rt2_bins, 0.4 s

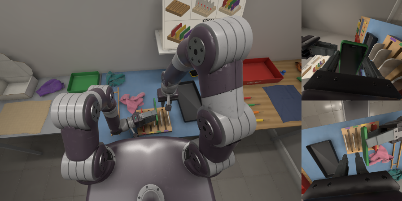R 343 -101 1041, 1 -1 -100, -7 100 -1, 24. L 310 -39 967, 27 -96 0, 0 0 -100, 70. Base. Head -3 60. Camera 8 -3 1673, 50 -3 -87, -5 -100 0

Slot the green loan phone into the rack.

0 127 155 124 128 128 128 189 128 120 128 128 128 127 102 128 128 128 128 128
